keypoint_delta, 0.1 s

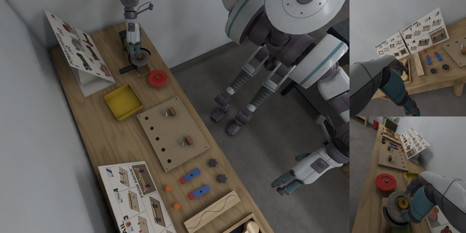R -192 867 762, 0 100 -2, -7 -2 -100, 53, tips 22 21 153, 34 94 154, 9 95 155. L 428 746 96, 0 100 0, 72 0 69, 119, tips 21 14 152, 30 -130 154, 6 -130 154. Base. Camera 1868, 1 92 39, 100 -1 0

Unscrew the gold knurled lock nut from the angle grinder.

R503512495500499504500499495t500500500i500500500 L500500500500500500500500500 B500500500
